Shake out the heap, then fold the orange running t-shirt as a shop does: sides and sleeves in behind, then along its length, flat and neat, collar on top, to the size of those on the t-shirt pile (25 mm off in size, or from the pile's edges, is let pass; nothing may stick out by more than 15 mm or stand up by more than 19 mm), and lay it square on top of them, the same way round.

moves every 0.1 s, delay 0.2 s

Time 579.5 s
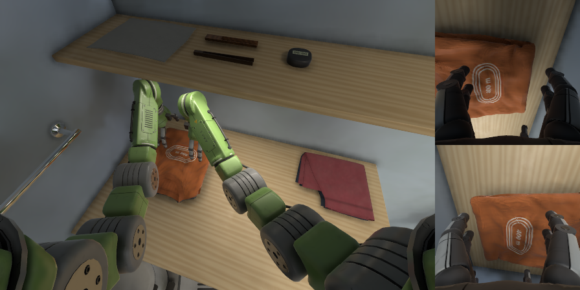C554 R484663374503599512475513404126t518425647i518574647m482574646r482426646e520617301 L443663390504599513525487596126t519574646i518426646m482426646r482574646e448615307 E500554

R502497501 L498497500
L500498499
hold
hold
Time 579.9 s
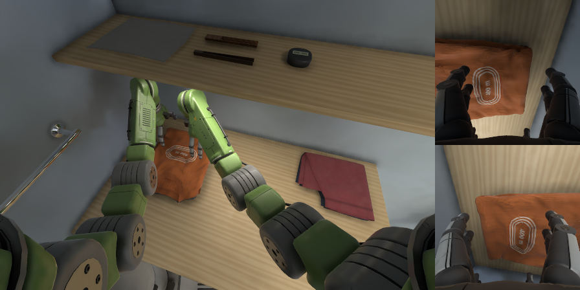C554 R484662376504599513475514404126t518426647i518574647m482574646r482426646e520616302 L442662391504599513525486596126t519574646i518426646m482426646r482574646e447614307 E500554

hold
R500499496 L500499496
R500499494 L499499493
R499499491 L497499490
R499499488 L496498488
R498499485 L495499486
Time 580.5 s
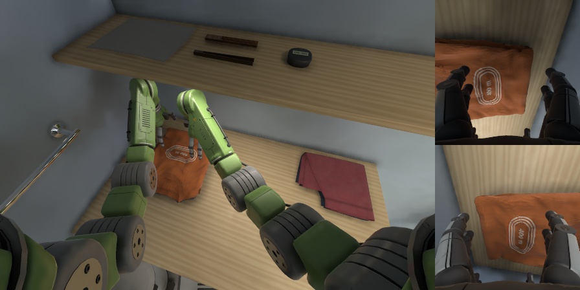C554 R484662374504599513475514404126t518426647i518574647m482574646r482426646e520617300 L441662389504599513525486596126t519574646i518426646m482426646r482574646e447615305 E500554

R498499484 L494499484499500500500
R498499484499500501500 L494499483
R498500483 L494499484
R497499483 L494500484
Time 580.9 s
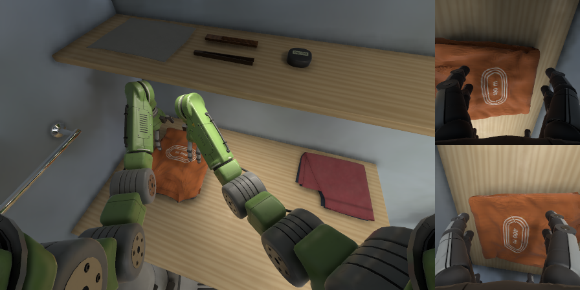C554 R482662369504599513475514404126t518426647i518574647m482574646r482426646e520620297 L438661384504599513525486596126t519574646i518426646m482426646r482574646e446618300 E500554

R498499484 L494499484499500501500
R498499486 L494498485
R498500487 L496499487
R499499490499500500500 L497500490
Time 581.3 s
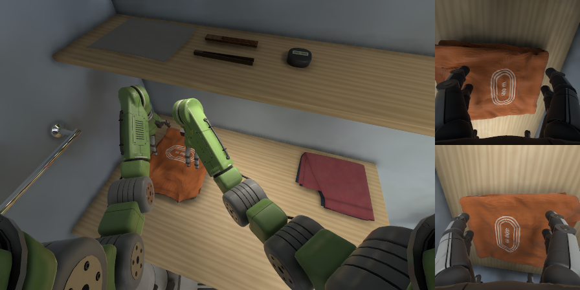C554 R481662362503599513475513404126t518426647i518574647m482574646r482426646e521623293 L436661378503599512525487596126t519574646i518426646m482426646r482574646e445620296 E500554

R500500493 L498499493
R500500496
R501499498
hold
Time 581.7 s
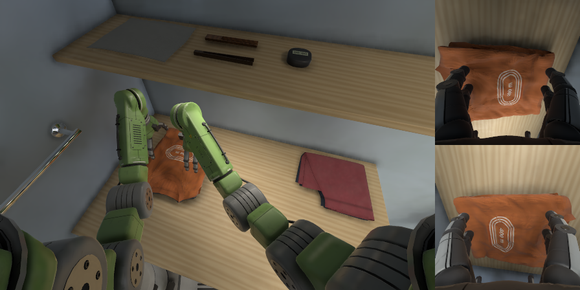C554 R480662359503599512475512404126t518426647i518574647m482574646r482426646e521623291 L434661374503599512525487596126t519574646i518426646m482426646r482574646e445621293 E500554

hold
R500499497 L500499496
R498499494 L499499493
R497499491 L498499490499500500500
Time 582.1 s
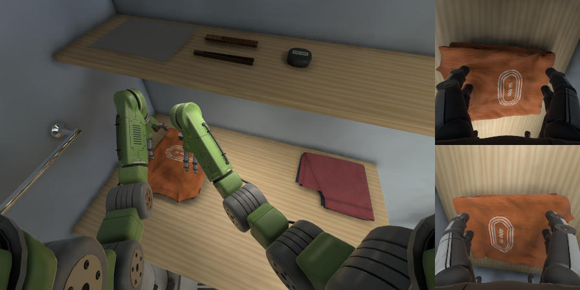C554 R480662358503599512475512404126t518426647i518574647m482574646r482426646e521623291 L434662374503599512525488596126t519574646i518426646m482426646r482574646e445621293 E500554

R496499489 L498498488
R494499487499500500500 L497499485
R493499486 L496499484499500500500
R493500485499500501500 L496500483
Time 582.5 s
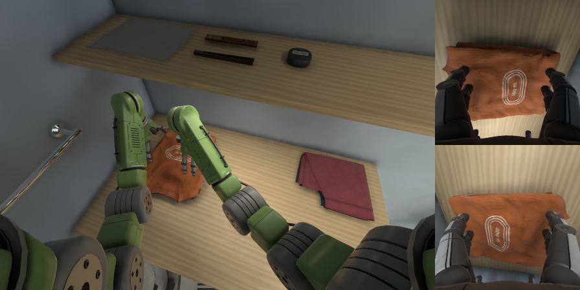C554 R478662354503599511475512404126t518426647i518574647m482574646r482426646e520624289 L433661369503599511525488596126t519574646i518426646m482426646r482574646e445622290 E500554

R493500485499500501500 L496499483499500501500
R494499485 L496499483499500501500
R494499485499500500500 L496499483
R494500486 L496499485499500500500
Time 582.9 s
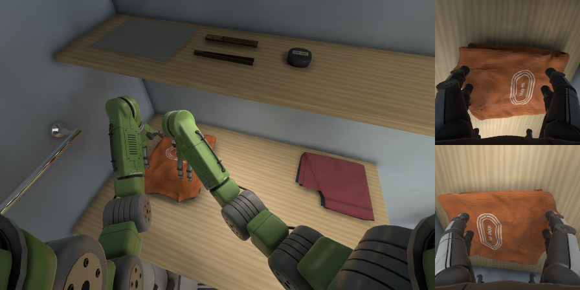C554 R475662349502599510474511404126t518426647i518574647m482574646r482426646e520625286 L430662362503599510525490596126t519574646i518426646m482426646r482574646e445624284 E500554

R495499489499500500500 L497499487
R496499491 L498499490499500500500
R498499494 L499500492
R500500496
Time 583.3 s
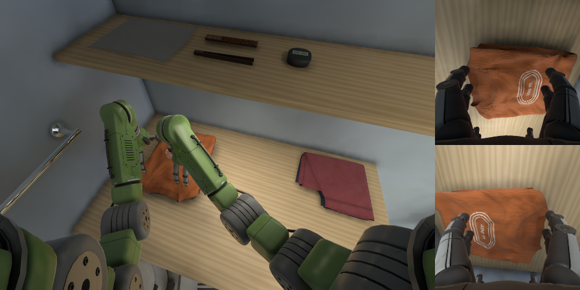C554 R472662344503600509475509404126t518426647i518574647m482574646r482426646e519625284 L429662357503600509525491596126t519574646i518426646m482426646r482574646e445624281 E500554

hold
R501499499
L501499499
hold
hold
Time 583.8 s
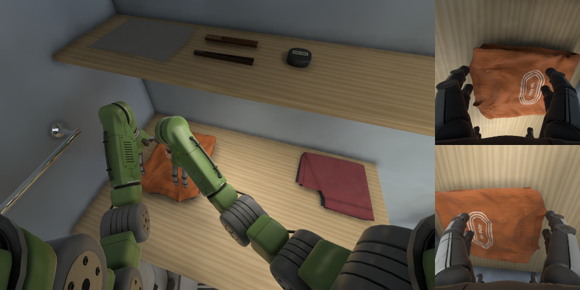C554 R472662343503600509475509404126t518426647i518574647m482574646r482426646e519625284 L429662356503600509525491596126t519574646i518426646m482426646r482574646e445624280 E500554

R505498496 L500498497
R509497492 L499496494
R515495487501500500500 L498494491501500500500
R520494484 L496492489
R524492480501500500500 L495491487501500500500
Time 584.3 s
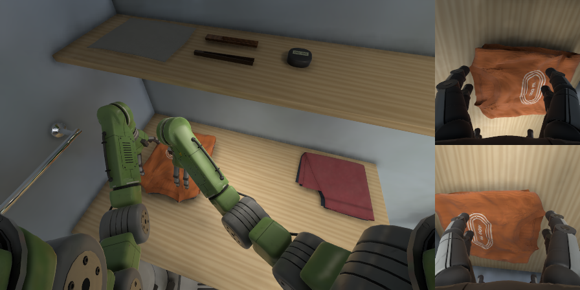C554 R475661340503600509475510404126t518426647i518574647m482574646r482426646e522627281 L428660354503600509525490596126t519574646i518426646m482426646r482574646e445624278 E500554

R526492478502500499500 L494489486502500500500
R528492478 L494489485502500500500
R528491478501500499500 L494490485502500500500
R528491477501500499500 L494490485
